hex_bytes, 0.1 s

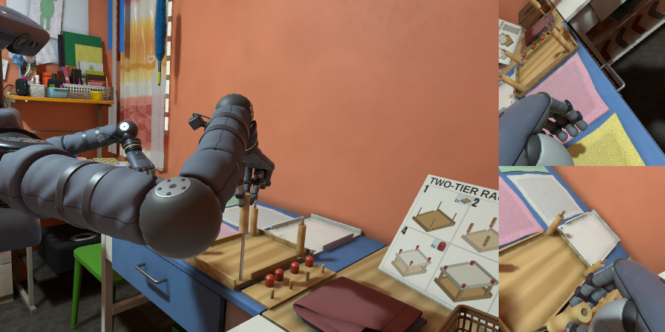R 7 219 786, 0 100 0, 46 0 89, 14, tips 16 31 124, 24 60 126, 6 58 126, -10 43 56, -22 42 51. L -363 329 1193, 0 100 0, -70 0 72, 50, tips 15 -15 124, 21 -79 125, 4 -79 125, -12 -80 122, -28 -82 109. Base. Camera 432, 1 18 98, 100 -7 0

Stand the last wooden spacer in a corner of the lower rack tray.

7F37FA803800800800FEB8008008008008008008008008008008008008008008008008008008008008007B0800800800800800800800800800800800800800800800800800800
